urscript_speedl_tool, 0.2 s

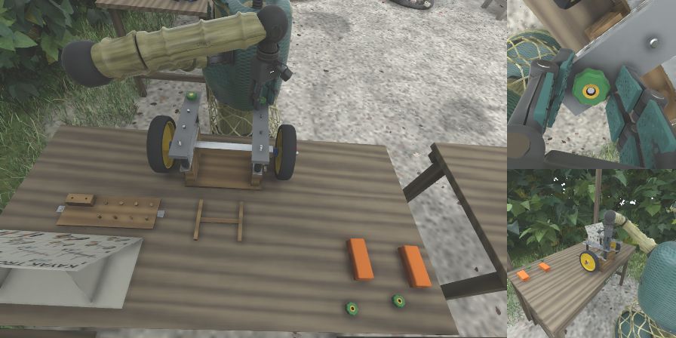R 65 511 640, -1 100 0, -81 -1 -58, 44. Base. Camera 768, 6 82 57, 100 -8 0

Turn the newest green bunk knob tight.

speedl(in_tool([0.000, 0.000, 0.000, 0.01, 0.01, -0.59]), a=5)
rq_move(204)
set_base([0.000, 0.000, 0.00])
